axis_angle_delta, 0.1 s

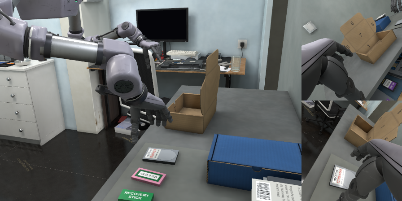R 354 -435 950, 1 2 -100, 50 87 2, 96, tips 15 -13 123, 26 106 124, 5 106 125, -16 106 121, -40 102 103. L 403 190 1012, 27 -33 -90, -58 69 -43, 71, tips 15 12 123, 26 -105 125, 5 -44 75, -11 -40 66, -27 -38 59. Base. Camera 375 -1132 1297, 0 94 -34, 100 -2 -5

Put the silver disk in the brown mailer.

right position: 0.1 0.0 0.0; rotation: 0.42 -0.89 -0.18 0.2; thumb: 0.0 0.0 0.0; index: 0.0 0.0 0.0; middle: 0.0 0.0 0.0; ring: 0.0 0.0 0.0; little: 0.0 0.0 0.0
left position: 0.1 0.0 0.0; rotation: 0.96 -0.27 0.08 0.1; gripper: 7.1; thumb: 0.0 0.0 0.0; index: 0.0 -0.1 0.0; middle: 0.0 0.1 -0.1; ring: 0.0 0.0 0.0; little: 0.0 0.0 0.0
base: -1.5 -1.9 5.5
